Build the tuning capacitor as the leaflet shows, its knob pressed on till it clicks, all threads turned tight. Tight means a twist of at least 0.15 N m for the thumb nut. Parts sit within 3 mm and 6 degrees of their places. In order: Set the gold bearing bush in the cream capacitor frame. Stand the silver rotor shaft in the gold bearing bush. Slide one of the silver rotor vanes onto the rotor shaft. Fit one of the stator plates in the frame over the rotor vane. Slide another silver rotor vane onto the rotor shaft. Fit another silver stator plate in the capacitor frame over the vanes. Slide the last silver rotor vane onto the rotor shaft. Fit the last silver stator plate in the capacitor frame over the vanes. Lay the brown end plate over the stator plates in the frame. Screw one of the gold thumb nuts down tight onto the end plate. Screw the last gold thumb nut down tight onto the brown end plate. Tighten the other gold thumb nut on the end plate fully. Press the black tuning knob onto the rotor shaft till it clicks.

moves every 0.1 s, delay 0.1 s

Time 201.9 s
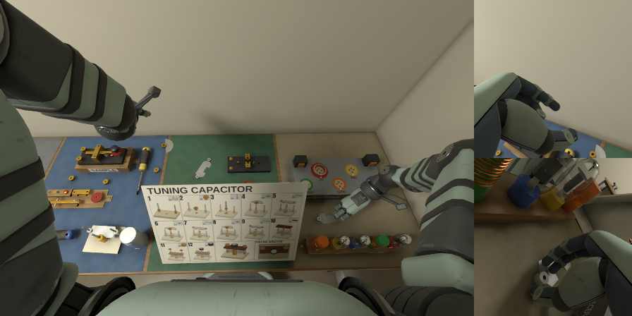C558 R596683305492600496413491452024t513521604i520557605m505557605r492534556e603576294 L437603355519583553581518443018t513482605i513439606m506463562r491466555e458510279 E500558

Rt500504500i500496500m500496500
Rt500505500i500496500m500496500
Ri500495500m500495500
Rt500506500i500495500m500495500
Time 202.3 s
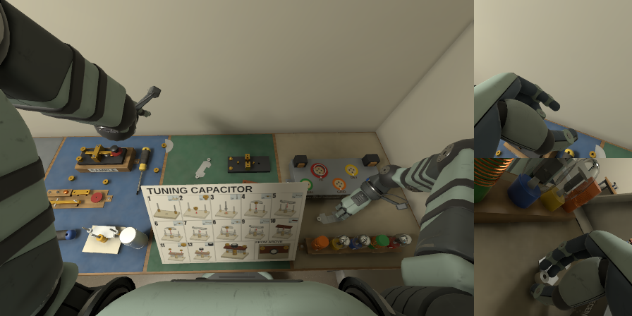C558 R596683305492600496413491452016t513522605i520550605m505552605r492534556e603576294 L437603355519583553581518443018t513482605i513439606m506463562r491466555e457510279 E500558

Rt500507500i500495500m500495500
Rt500508499i500495500m500495500
Rt499509499i500495500m500495500
Rt499510499m500495500
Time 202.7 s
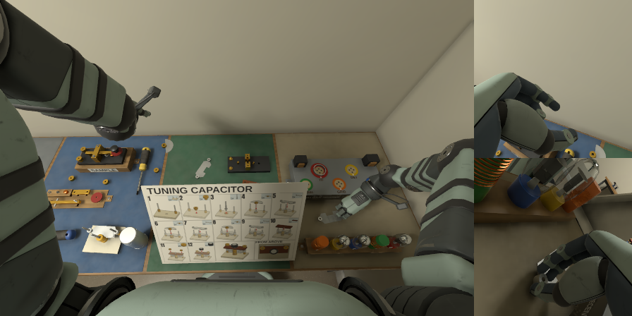C558 R596683305492600496413491452010t513523606i520545606m505546605r492534556e603576294 L437603355519583553581518443018t513482605i513439606m506463562r491466555e457510279 E500558

Rt500508498i499498499m500499499
Rt500512496i499497498m500498498r500500498
Rt501516495i499496498m499496497
Rt501517495r500500497
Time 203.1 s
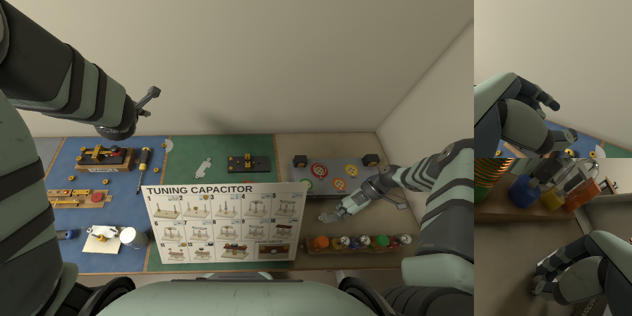C558 R596683305492600496413491452007t513524605i520543605m505545605r492534555e603576294 L437603355519583553581518443018t513482605i513439606m506463562r491466555e457510279 E500558

Ri498495498m499495497
Ri498494498r500500498
Rr500500498
Rr500500498
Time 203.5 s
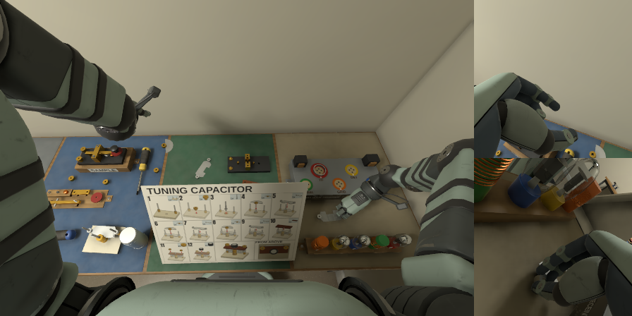C558 R596683305492600496413491452006t513526605i520543605m504544605r492534552e603576294 L437603355519583553581518443018t513482605i513439606m506463562r491466555e457510279 E500558

R498499497
R498493497r500500498
R498485498
R498478499e502478499
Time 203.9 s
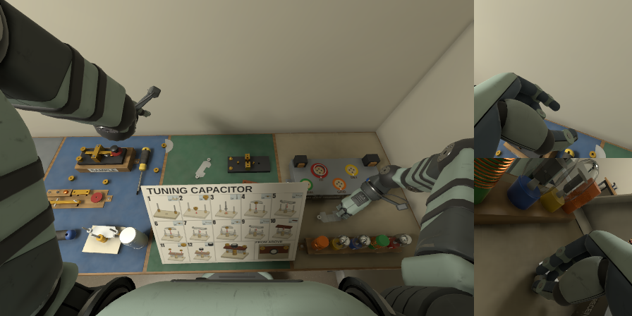C558 R596681304492600496413491452005t513527605i520543606m504545605r492534550e602573294 L437603355519583553581518443018t513482605i513439606m506463562r491466555e457510279 E500558

R499477499r500501498
R499485499
R499494499
hold
